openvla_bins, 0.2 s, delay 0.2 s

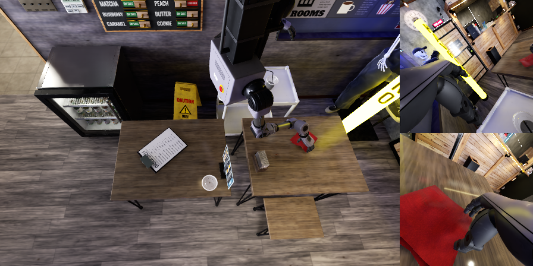R 780 86 1563, -1 45 89, 83 50 -24, 70, tips 14 5 125, 24 89 126, 5 90 125, -15 90 122, -37 90 109. L 616 -690 1512, 32 56 77, -85 -18 49, 94, tips 15 8 124, 25 -101 125, 5 -102 126, -16 -101 122, -39 -98 105. Base. Camera 2200, 2 -45 -90

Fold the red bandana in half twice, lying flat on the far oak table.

128 129 130 128 128 128 187 128 128 128 128 128 128 128 128 128 128 128 128 128 128 128 128 128 128 128 128 128 249 128 128 128 128 128 128 128 128 128 128 128 128 128 128 128 128 128 128
